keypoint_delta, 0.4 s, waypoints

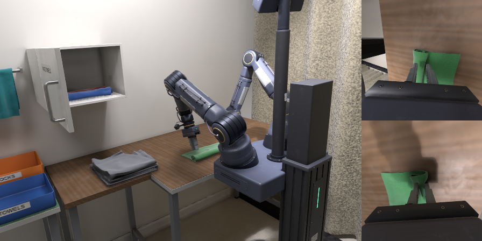R 249 641 1563, -12 98 15, 58 19 -79, 16. L 48 599 1463, 20 94 -27, -56 34 76, 22. Base. Camera 665, -2 28 96, 100 6 0

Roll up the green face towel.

R500502500504502495499500502 L553496430431495592444532573 B500500500
